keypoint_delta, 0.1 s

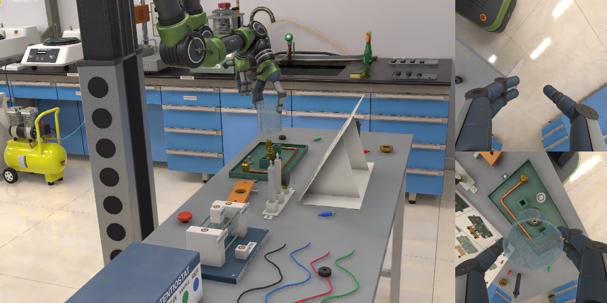R 114 450 1775, 0 100 -1, -62 1 78, 76, tips 0 -45 145, 12 48 147, -12 48 147. L 36 502 2263, 0 100 0, -31 0 95, 38, tips 0 29 145, 12 -27 146, -12 -27 147. Base. Camera 651, -2 32 95, 100 5 0

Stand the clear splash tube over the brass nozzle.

R500560510492501514510499490t500511499i500490500m500490500 L500500500501500495499500504t500500500i500501500m500500500
